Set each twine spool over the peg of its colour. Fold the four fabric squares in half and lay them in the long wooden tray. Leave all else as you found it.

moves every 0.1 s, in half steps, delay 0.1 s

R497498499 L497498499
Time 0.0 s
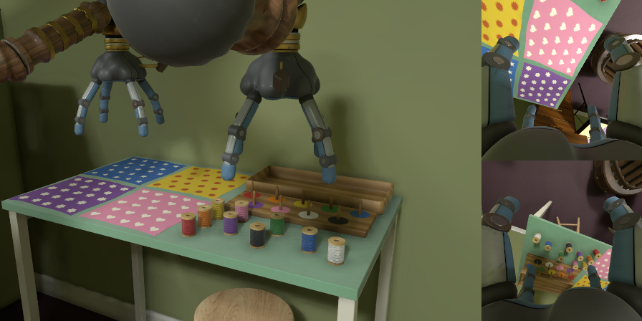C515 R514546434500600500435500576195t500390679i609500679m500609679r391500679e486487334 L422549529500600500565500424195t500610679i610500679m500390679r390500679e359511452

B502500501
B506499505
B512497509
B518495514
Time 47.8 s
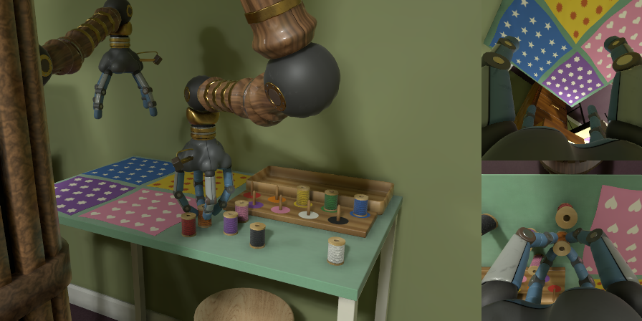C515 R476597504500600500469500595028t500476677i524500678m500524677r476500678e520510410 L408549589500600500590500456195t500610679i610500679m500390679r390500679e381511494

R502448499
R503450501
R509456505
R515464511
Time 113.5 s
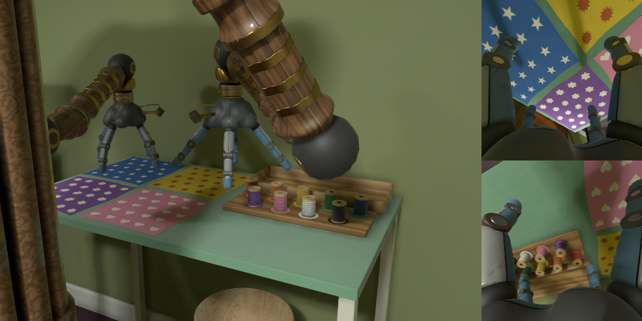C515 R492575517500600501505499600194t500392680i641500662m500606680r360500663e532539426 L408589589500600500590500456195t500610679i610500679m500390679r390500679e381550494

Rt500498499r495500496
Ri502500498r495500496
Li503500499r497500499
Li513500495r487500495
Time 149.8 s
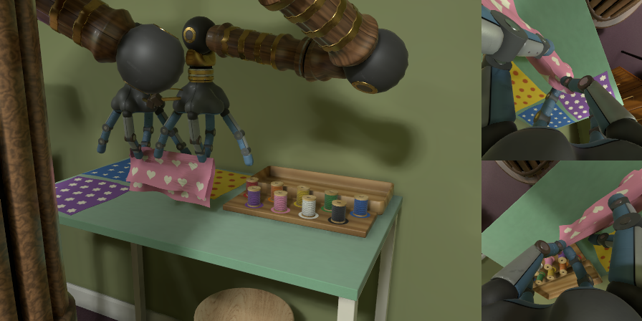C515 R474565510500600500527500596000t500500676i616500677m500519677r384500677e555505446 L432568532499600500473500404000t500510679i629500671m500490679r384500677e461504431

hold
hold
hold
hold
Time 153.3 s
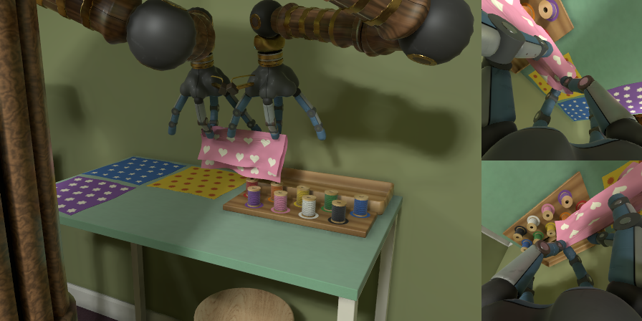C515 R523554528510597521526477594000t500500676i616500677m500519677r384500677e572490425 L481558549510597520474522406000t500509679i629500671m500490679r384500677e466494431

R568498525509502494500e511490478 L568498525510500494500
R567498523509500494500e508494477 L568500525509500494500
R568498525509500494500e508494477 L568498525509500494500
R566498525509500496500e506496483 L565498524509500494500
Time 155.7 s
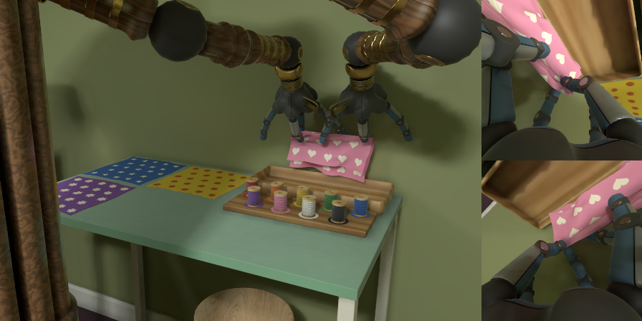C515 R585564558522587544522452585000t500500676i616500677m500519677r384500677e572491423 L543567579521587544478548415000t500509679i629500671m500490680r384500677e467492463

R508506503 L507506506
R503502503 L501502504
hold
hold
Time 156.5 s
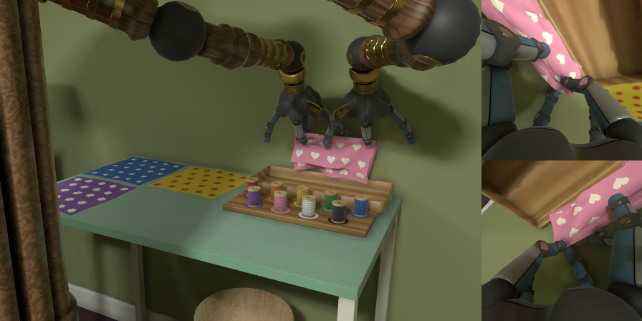C515 R588566560522587545521451585000t500500676i616500677m500519677r384500677e572491424 L545569581522587544479549415000t500509679i629500671m500490680r384500677e466493467

R496496500 L496496500
hold
hold
hold
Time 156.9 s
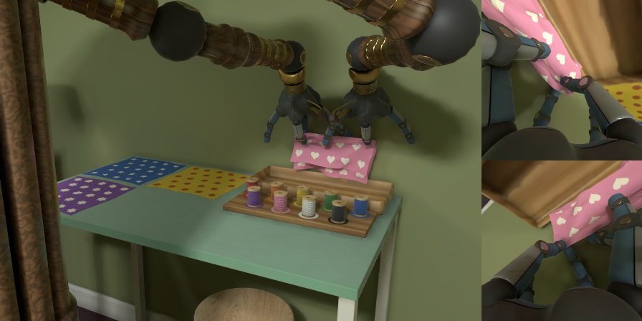C515 R587566560522587545521451585000t500500676i616500677m500519677r384500677e572491425 L545569581522587544479549415000t500509679i629500671m500490680r384500677e466493467

hold
R497502497 L497502497
R497508497 L497510497
R497518497 L495518498
R497524499 L495524498502502499500
R497530499 L495530498
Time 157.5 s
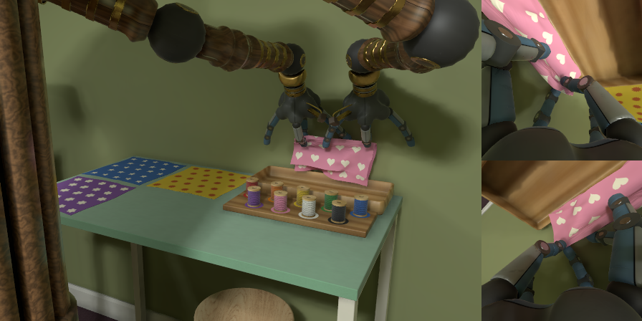C515 R587569560522587544522451585000t500500676i616500677m500519677r384500677e571493424 L545572581522587544479549415000t500509679i629500671m500490680r384500677e466494467

R497532497501500497500 L494532496
R495532493 L494532496
R495528493e491512506 L495530493e493504520
R491526488498500501500e493508505 L491528488498500501500e496502517
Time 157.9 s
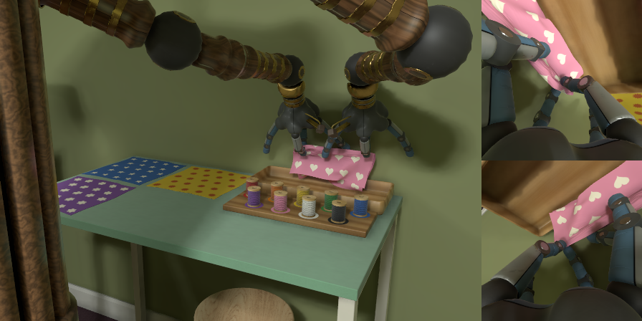C515 R587577559523586545521451584000t500500676i616500677m500519677r384500677e569497424 L545580581523586545478549416000t500509679i629500671m500490680r384500677e463497469

R489524483495500504500e495508504 L490524485496500501500
R486524475493500505500e496508501 L485524478493500503500
R484522472491500504500 L484520476489500504500
R482520471487500505500 L484516476486500508500
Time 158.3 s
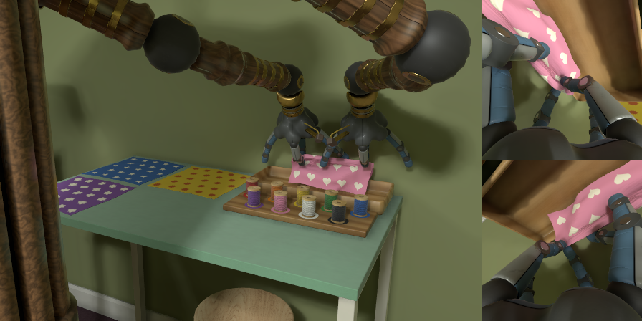C515 R585583555521589541522455586000t500500676i616500677m500519677r384500677e569499423 L543586577521589541477545414000t500509679i629500671m500490680r384500677e463498469

R482518471484500509500 L484514476484500509500
R484518470484500509500 L484512476483500507500
R484516472484500509500 L486510475483500507500
R484514472483502507500 L487506477486500508500
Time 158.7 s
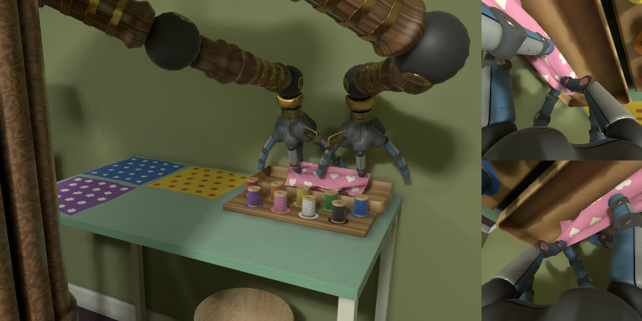C515 R582587549516593532524464590000t500500676i616500677m500519677r384500677e569499424 L540590572517593532475535410000t500509679i629500671m500490680r384500677e463497471

R483510474487500505500 L487504479488500507500
R484510476489500504500e499494509 L487504479489500504500
R487508477490500506500 L486502482491500504500
R489506483493500503500 L490500485493500503500
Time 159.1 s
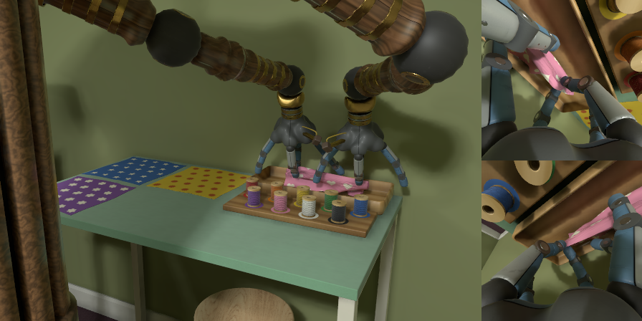C515 R579591543512597523526475593000t500500676i616500677m500519677r384500677e569498425 L538592567512597523474525407000t500509679i629500671m500490680r384500677e463496474

R490504487494500502500 L492500490494500502500
hold
hold
hold
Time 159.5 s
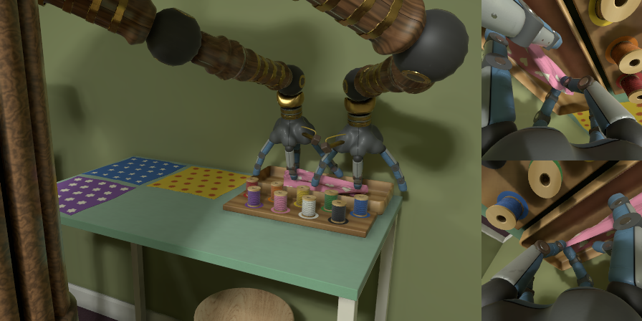C515 R578592540510598519526479594000t500500676i616500677m500519677r384500677e569498425 L537592565510598519473521406000t500509679i629500671m500490680r384500677e463495475

hold
R497498497t500507495i499500500m500486492r501500500 Lt500485491i501500499m500522485r497500498
Rt500506496m500488494 L494498496501500502500t500492495i507500495m500513492r486500492
R496498495t500501498i508500496m500490496r492500496 L493498494t500504499i515500489m500498498r480500489
R493498494t500491501i520500489m500495499r480500489 L493496494498498501500t500503500m500498499r478500486
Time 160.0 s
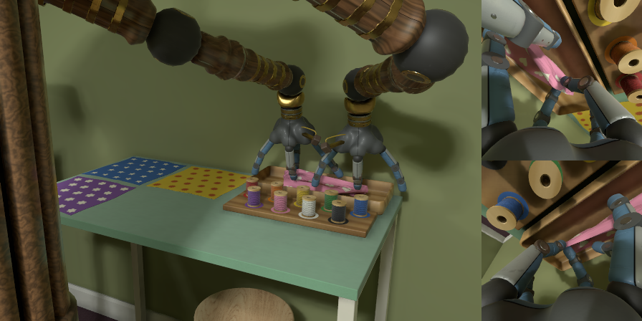C515 R577592540510598519526479594000t500499676i615500677m500519677r385500677e569498425 L537592565509598519473521406000t500509679i633500669m500490679r377500673e463495475

R493498494t500487501i520500489m500501502r480500489 L493496494t500509501i510500491m500492500r483500488
R496498495t500485502i520500487m500500502r480500487 Lt500505501i505500496m500495501r490500491
Rt500485502i515500489m500507502r485500489 L494498496t500508500i505500496m500491500r491500492
Ri510500491r490500491 Lt500506500i503500497m500492500r495500496
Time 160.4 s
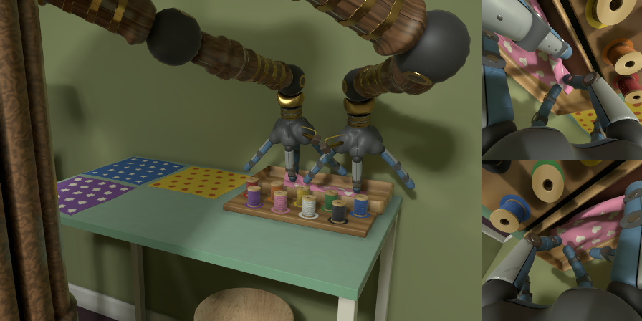C515 R577592539510598519526479594013t500485678i638500664m500517679r362500664e569498424 L536592564509598518474520405012t500517679i642500662m500484679r359500662e463495474

Li504500497r495500496
Ri502500498 Lm500496501
Ri505500496 Lt500501500
Rt500497500i505500496m500503500 Lt500503500m500497500
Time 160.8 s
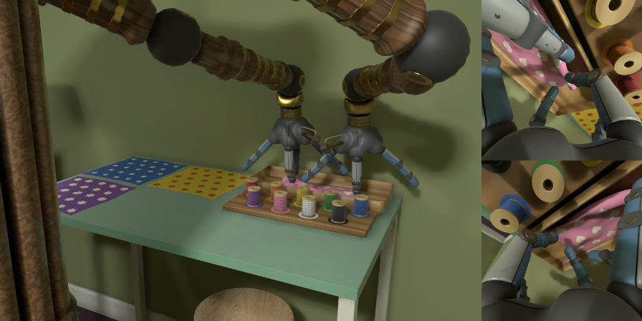C515 R577592539510598519526479594025t500478679i643500661m500522679r355500657e569498424 L536592564509598518474520405025t500522679i646500658m500477679r355500659e463495474

R497496497 L497496497
Rr500500501
hold
Rt500497500m500504500r500500501 Lt500503500m500497501
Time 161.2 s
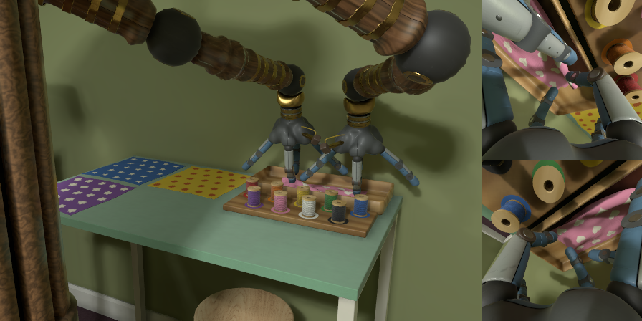C515 R577592538510598519526479594030t500475679i645500659m500525679r353500657e569498424 L536592564509598518474520406030t500525679i645500658m500475678r355500659e463495474

Lm500497500
L495496498
Rr499500499
R497496497t500497500m500503500 Lt500503500m500497500
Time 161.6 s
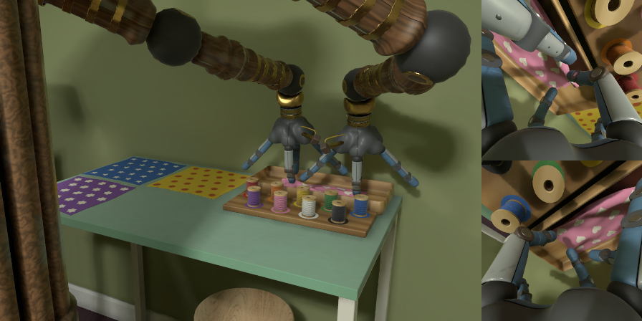C515 R577592539510598519526479594036t500472679i645500659m500528679r355500659e569498424 L536592564509598518474520406035t500527679i645500658m500472679r355500659e463495474

Lt500503500
R497494499t500497500m500503500 L497496497
R495490498t500498500m500503500 L496490495t500503500m500497500
R495486498t500497500m500503500 L495484493m500497500
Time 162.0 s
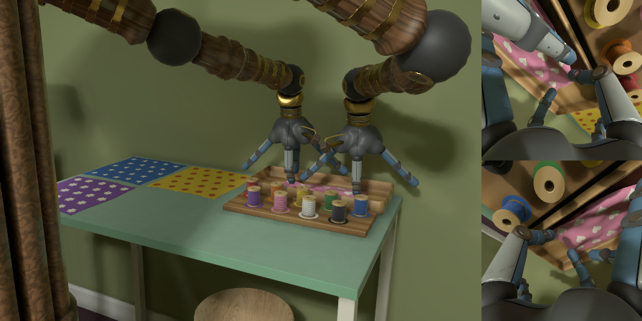C515 R577592538510598519526479594042t500469679i645500659m500531678r355500659e569498423 L536592563509598518474520406041t500530679i645500658m500470679r355500659e463495473

R497478497t500497500m500503500 L495478493t500503500m500496500
R498472494t500497500m500503500 L493474494
R496470495t500497500m500503500 L493470492t500503500m500497500
R494470496t500497500m500503500 L493468492t500503500m500497500e508486493
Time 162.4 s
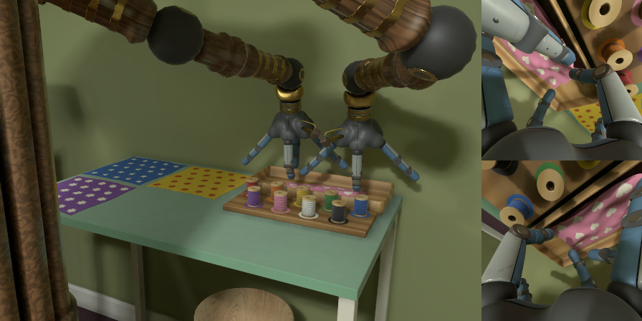C515 R577587538510598519526479594049t500466679i645500659m500534678r355500659e570497422 L535587562509598518474520406047t500533679i645500658m500466679r355500659e465495470

R490466497 L486466493t500503500e510484492
R484464498498500501500t500498500m500502500 L482464492t500503500m500497500e510486487
R476462499e506480510 L474462493499500503500
R470460501496500501500t500498500m500502500 L465460494497500503500t500502500m500498500
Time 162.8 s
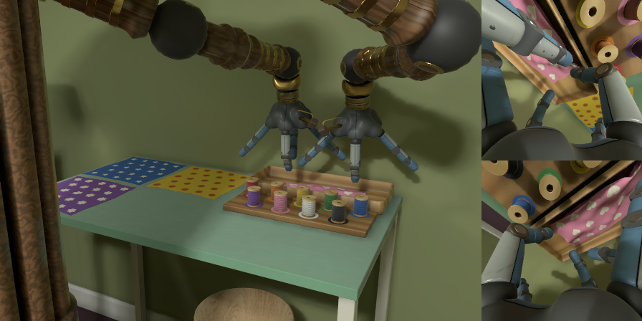C515 R574580537509598518527480594054t500463679i645500659m500537678r355500659e572494421 L533580561509598518474520406054t500537679i645500658m500463679r355500659e467492464

R468458502496500501500 L466460496
R468464502497498503500t500498500m500503500 L469464497496500501500t500502500m500498500
R475472501 L473472498
R484480502498500501500 L480482499
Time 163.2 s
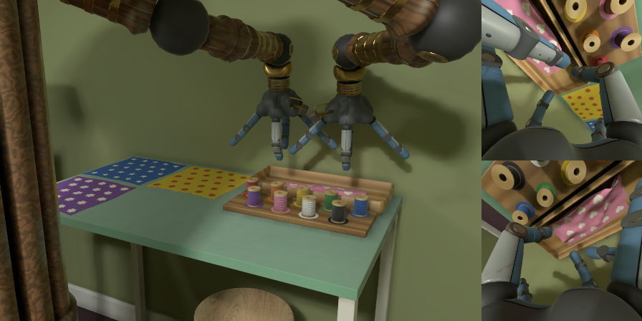C515 R568572538508598516526482595058t500461679i645500659m500539678r355500659e573490423 L526572560508598516474518405058t500539679i645500658m500461679r355500659e468490458

R491490499 L488492498499500503500
R496496500
hold
hold
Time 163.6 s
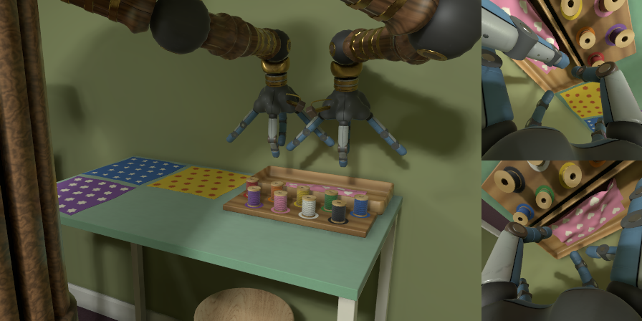C515 R567571538508598516526483595060t500460679i645500659m500540679r355500659e573489424 L524571560507599515473517405059t500540679i645500658m500461679r355500659e469489458

R505498496501500502500 L496498501t500498500m500502500
R514498492503500503500 L498502505502500499500t500496499i500500499m500504499r499500499
R525498488507500506500 L499506509504500499500t500498500i501500499m500502500
R532498483508502510500e505508468 L499508513505500496500t500498499m500502499
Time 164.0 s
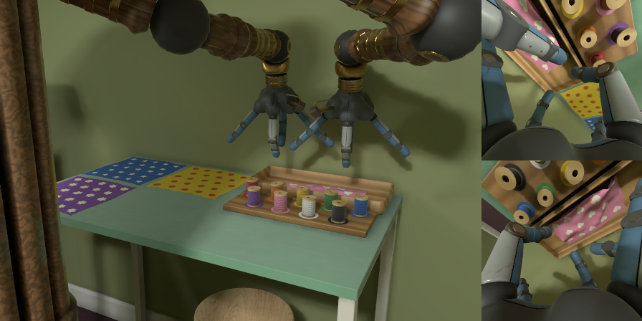C515 R569571537506598517527482595060t500460679i645500659m500540679r355500659e573490422 L525571561507598516473517405055t500537679i644500660m500463678r356500659e469489458

R541500479511502513500e506510461 L500510517505500496500t500494498i501500499m500508497r501500500
R548500479513500512500 L501512519505500496500t500496500i503500497m500504500r498500498
R551502477512500515500 L501514519505500496500m500502501
R549500478512502515500 L501516519505500496500t500499501m500500502
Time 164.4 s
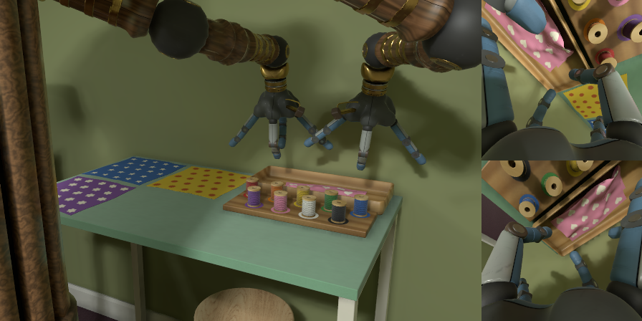C515 R579571533497597525529477593060t500460679i645500659m500540679r355500659e575492412 L525574565510598519474521406045t500533678i642500661m500468677r359500662e468491460

R548500479512502515500 L501516519506500498500t500497501m500502501
R542502481511500513500 L500516517506500498500t500496501m500504501
R540506482511500513500e493514483 L502518516505500496500t500496500m500504500
R538510483511502513500 L503520514505500496500t500497499i503500497m500504499
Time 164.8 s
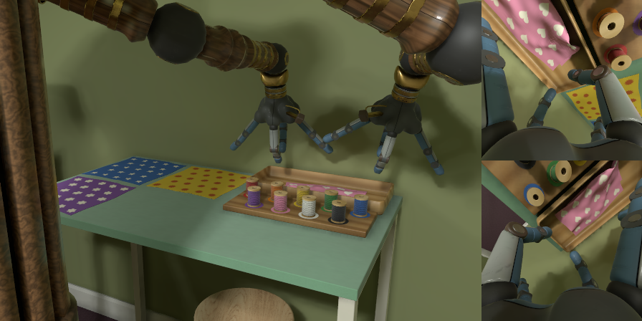C515 R589572529486593534532472590060t500460679i645500659m500540679r355500659e574496405 L526578570511597523474525407041t500530679i642500661m500469679r357500661e466494463

R538518483511502513500 L503524514506500498500t500492496i501500499m500511495r499500499
R538524483510502515500 L503526514506500498500t500495500i504500496m500505500r497500497
R538528483510502515500 L503528514505500496500t500497501
R538530483512502515500 L503530514505500496500t500500502m500500502
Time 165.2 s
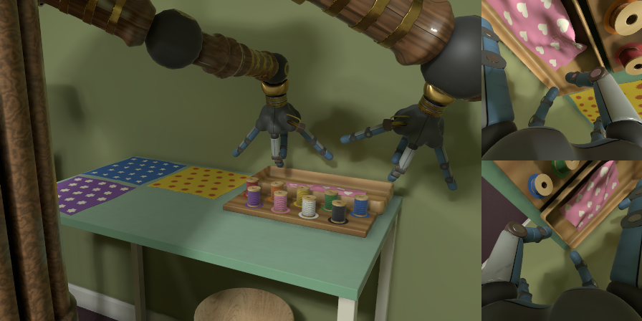C515 R598577526476588541537469587060t500460679i645500659m500540679r355500659e571501402 L528584573513596526475529408027t500523677i641500662m500476677r358500661e464496467

R535532484512502515500 L503530514505500496500e492506529
R533530487510502513500 L503528512t500495498i502500498m500507497r498500498
R527528487507502512500 L504522509503500497500t500498500i505500496m500501500r496500496
R522524489506502509500 L501520508504500499500t500496501m500503501
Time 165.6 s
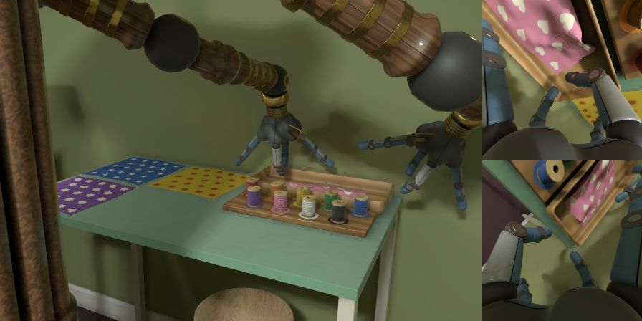C515 R606584523466581549542467584060t500460679i645500659m500540679r355500659e568506405 L530591576514595529476532408023t500521678i641500662m500479677r359500662e463498471

R514516492504502505500 L498514505m500501502
R509508494503500503500 L497506503t500497500m500503501
R503502497 L498500501501500497500t500496498i501500498m500505498r496500496
Lt500493496i498500502m500510495r499500499
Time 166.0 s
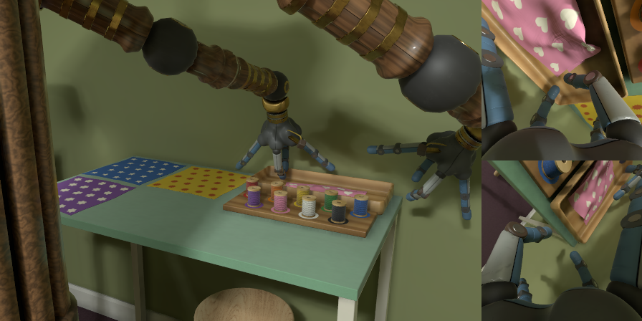C515 R610587522463577551544466583060t500460679i645500659m500540679r355500659e567507410 L530594578515594530476533409018t500519679i644500659m500480679r359500662e461500473

Lt500500501i503500497m500501500r495500496
R495496498 Lt500502501r495500496
Li505500496r495500496
Li504500496r496500496
